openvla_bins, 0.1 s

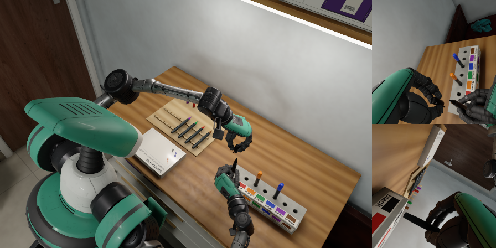R 168 170 984, 46 -51 73, -88 -37 29, 8, tips 15 34 124, 24 57 125, 6 57 125, -10 43 56, -22 41 51. L 167 77 908, -2 66 75, -100 -1 -2, 8, tips 15 -36 125, 24 -59 125, 6 -58 125, -10 -43 56, -22 -41 51. Base. Camera 970, 2 -66 -75

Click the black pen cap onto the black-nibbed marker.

128 128 128 128 128 128 0 128 128 128 128 128 128 128 128 128 128 128 128 128 128 128 129 133 129 126 127 129 0 128 128 128 128 128 128 128 128 128 128 128 128 128 128 128 128 128 128
